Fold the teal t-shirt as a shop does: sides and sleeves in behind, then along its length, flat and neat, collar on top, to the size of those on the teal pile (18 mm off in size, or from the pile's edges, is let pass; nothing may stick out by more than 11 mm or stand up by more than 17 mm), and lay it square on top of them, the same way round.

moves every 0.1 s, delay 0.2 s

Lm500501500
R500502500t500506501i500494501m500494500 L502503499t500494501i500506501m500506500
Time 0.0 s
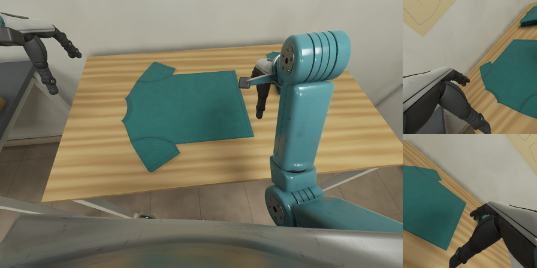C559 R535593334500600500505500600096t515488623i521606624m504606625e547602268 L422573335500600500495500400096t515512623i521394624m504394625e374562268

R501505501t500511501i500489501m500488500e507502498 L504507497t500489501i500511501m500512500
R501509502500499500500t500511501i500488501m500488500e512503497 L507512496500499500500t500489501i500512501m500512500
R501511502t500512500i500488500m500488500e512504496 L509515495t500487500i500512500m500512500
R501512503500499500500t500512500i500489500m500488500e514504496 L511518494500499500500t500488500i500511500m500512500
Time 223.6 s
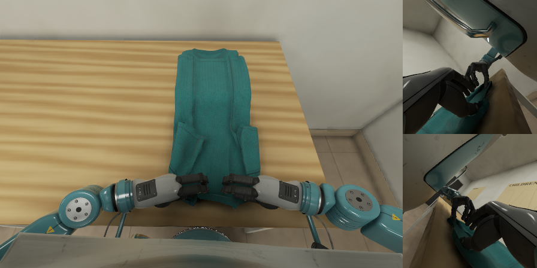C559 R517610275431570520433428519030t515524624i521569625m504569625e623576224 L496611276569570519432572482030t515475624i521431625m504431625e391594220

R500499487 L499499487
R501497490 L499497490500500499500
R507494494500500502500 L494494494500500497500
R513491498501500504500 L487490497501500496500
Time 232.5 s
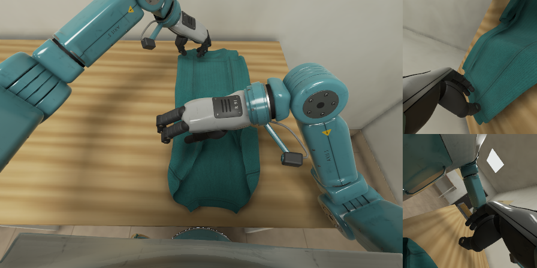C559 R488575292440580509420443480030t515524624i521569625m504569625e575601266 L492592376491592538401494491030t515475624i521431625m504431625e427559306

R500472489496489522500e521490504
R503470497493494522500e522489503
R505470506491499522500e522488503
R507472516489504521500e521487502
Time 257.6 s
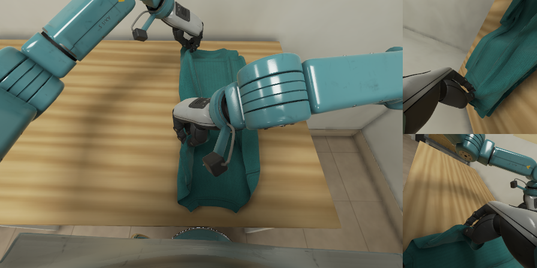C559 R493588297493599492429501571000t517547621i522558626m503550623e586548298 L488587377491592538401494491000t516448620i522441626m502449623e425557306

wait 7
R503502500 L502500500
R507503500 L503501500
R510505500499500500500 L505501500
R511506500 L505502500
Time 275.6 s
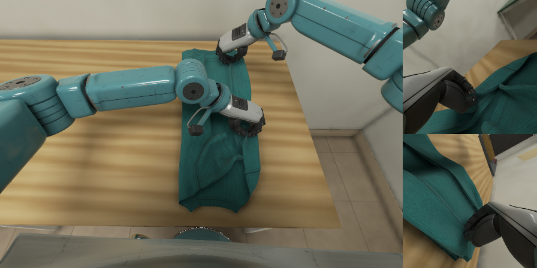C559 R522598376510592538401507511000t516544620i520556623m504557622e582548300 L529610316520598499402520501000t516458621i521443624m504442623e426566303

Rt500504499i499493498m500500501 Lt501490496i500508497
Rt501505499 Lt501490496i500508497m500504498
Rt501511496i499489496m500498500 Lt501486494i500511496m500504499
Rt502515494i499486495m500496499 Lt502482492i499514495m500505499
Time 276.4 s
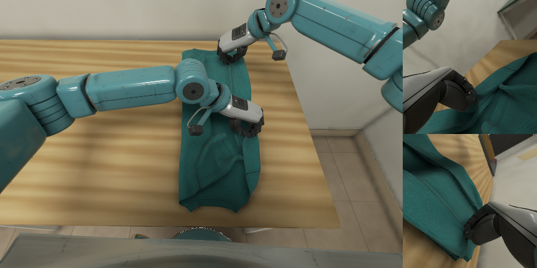C559 R522598376510592538401507511000t516545621i521556624m504552622e582548300 L529610316520598499402520501000t516456622i522444624m504446623e426566303

Rt505529483i499475487
Ri499474487m501496498 Lt505470482
Rt505529483 Lm500508496
Rm501496498
Rm500496498 Lt505469482i498525487
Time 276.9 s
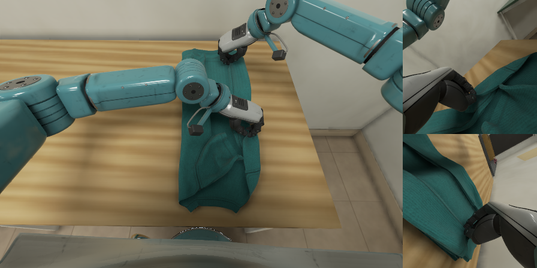C559 R522598376511592538401507511000t516547621i521556625m505547621e582548300 L529610316520598499402520501000t516455622i521443625m505446623e426566303

Rt505529482m500495498
R500499500i498474486 L499498500
R500497500t505530482 L499496499m501509496
R500496500i498473486 L499495499i497526487
R500496500 L499495499
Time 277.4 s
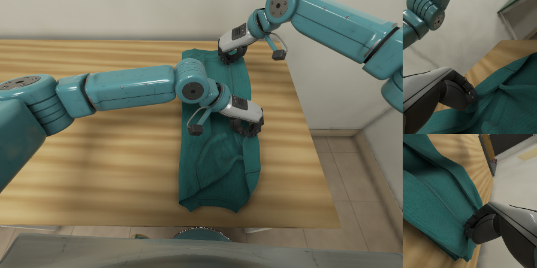C559 R522598376511592538401507511000t516547621i521556625m505546621e582548300 L529610316520598499402520501000t516455622i522443625m504446623e426566303

R500497500 L499495499
R500497500 L499495499
R500496500 L499494499t504468481
R500496500 L499495498e498494502
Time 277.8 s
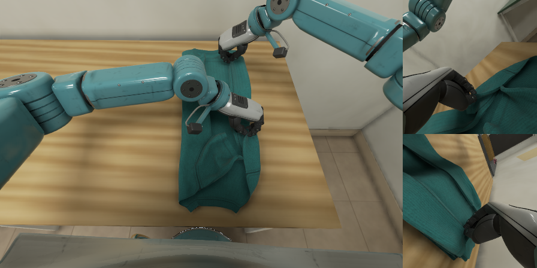C559 R522596376511592538401507511000t516547621i521556625m505546621e583547300 L529608315520598499402520501000t516456622i522443625m505447623e425565303

L499497499
Li497526487
hold
hold
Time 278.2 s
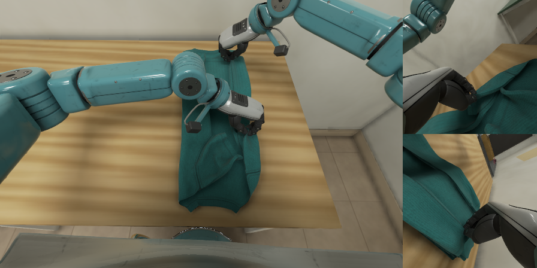C559 R522595376511592538401507511000t516547621i521556625m505546621e583547300 L528606315520598499402520501000t516455622i522443625m505447623e425563304

R499499500 L500496498
R499498500 L499491496500498501500
R500497500 L499487494500497501500
R500496500 L499485493500497501500
R500496501 L498483492500496501500
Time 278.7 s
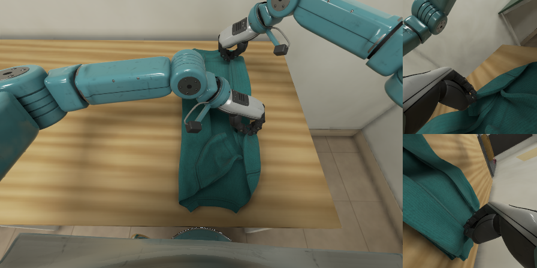C559 R522595376511592538401507511000t516547621i521556625m505546621e583547300 L528603314519598500402519499000t516456622i522444625m505447623e424562304

R500496500 L498483491500495502500
R500496500 L498483491500495502500
R500496500 L497484489500495501500
R499496500 L496488489500495501500m500509496
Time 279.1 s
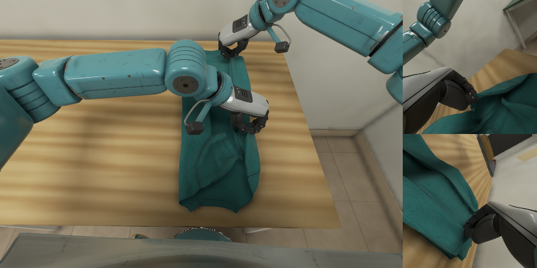C559 R522593376510592538401507511000t516547621i521556625m505546621e583546300 L527596310517598501402517493000t516456622i522444625m505447623e423559305

R499497500 L495491489500494502500
R499497500 L494495488499491502500
L492499488497489502500i497527487
R499498500 L487502488496488503500
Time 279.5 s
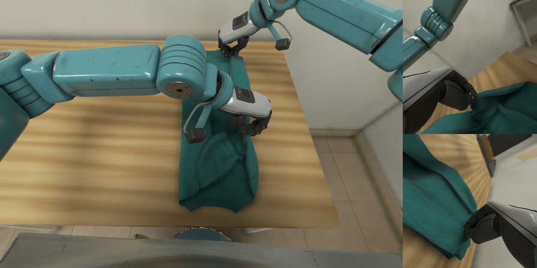C559 R522592376511592538401507511000t516547621i521556625m505546621e583545300 L525591306515599502402515484000t516456622i522444625m505447623e423557306

L484503489496487503500m500509495
R499500501 L482504489497487503500t505467481i497526486
L481505490497487502500
R498501500 L482506493496488502500
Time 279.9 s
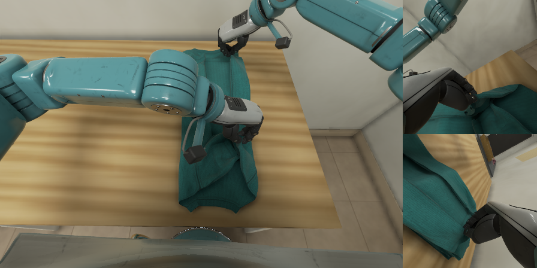C559 R522591376510592538401507511000t516547621i521556625m505546621e582545300 L520592301511599500406511468000t516456622i522445626m505448623e420558305

R498501500 L484506495496489502500e491501497
R498502500 L485508496497490502500i497527486
R498503500 L486510497497491502500
R497503500 L488512498497492501500
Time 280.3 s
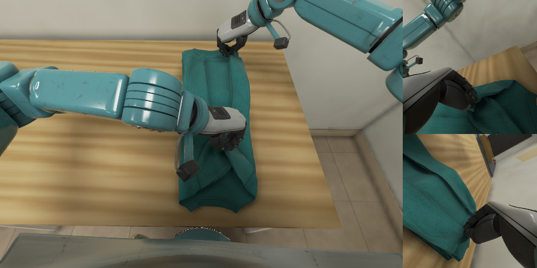C559 R521591376511592538401507511000t516547621i521556625m505546621e582545300 L512595297509600496414506449000t516455622i522444626m505447623e416560303

R498503500 L489513498498493501500
R498502500 L490512498498494501500
R498502500 L491511499498495501500
R498502500 L492510500498496501500
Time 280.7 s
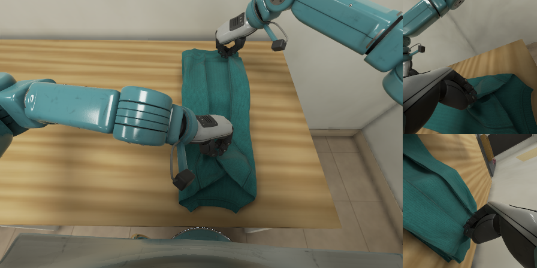C559 R520592376511592538401507511000t516547621i521556625m505546621e581545300 L506600296508600494421502439000t516455622i522444626m505447623e412563300

R499502500 L494508501499497501500
L497505501499498500500
R500501500 L499502500
hold
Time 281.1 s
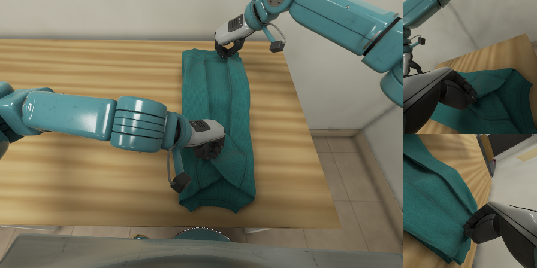C559 R519593376511592538401507511000t516547621i521556625m505546621e581546301 L503604296507599492424500435000t516455622i522444626m505447623e410565298

hold
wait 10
R498499500 L498500500500499500500
R497499500 L496500500
R496499500 L494500500500499500500
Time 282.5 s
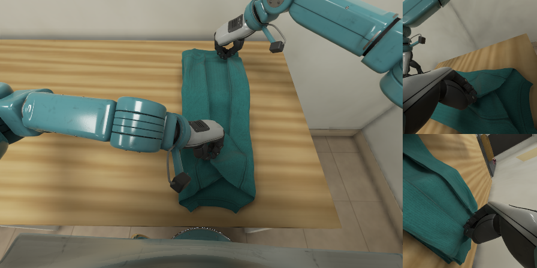C559 R519593376511592538401507511000t516547621i521556625m505546621e581546301 L503604296507599491424500435000t516455622i522444626m505447623e409566298

R495499501 L494501500501498500500
R495499501 L493502500501498501500
R495499500 L492502500500498501500
R495500500 L493502500500498500500
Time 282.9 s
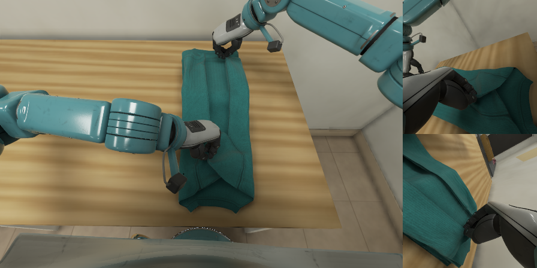C559 R518593376511592538401507511000t516547621i521556625m505546621e579546301 L501604296508599492426500433000t516455622i522444626m505447623e407566297

R496501500 L494503500500498500500
R497503501 L494504500
R497505501 L495505500
R497506500 L496506500
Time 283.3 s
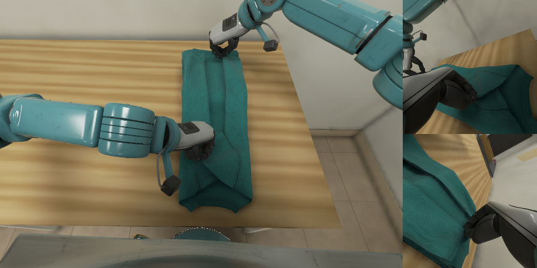C559 R516593376511592538401507511000t516547621i521556625m505546621e578546301 L498605296507599493428500431000t516455622i522444626m505447623e405566295

R498506499e500500500 L497507500
R499505500e500499500 L498506500
R499503500 L498504500
R499502500 L499502500
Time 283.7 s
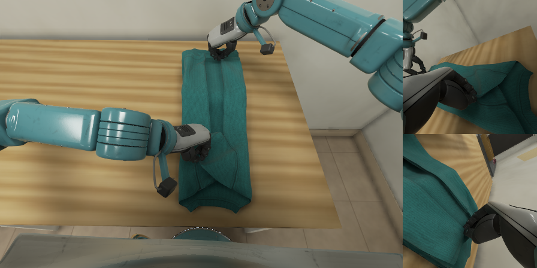C559 R515595376511592538401507511000t516547621i521556625m505546621e577546302 L496607296507599492428500431000t516455622i522444626m505447623e402567294

L500501500
hold
hold
L500501500
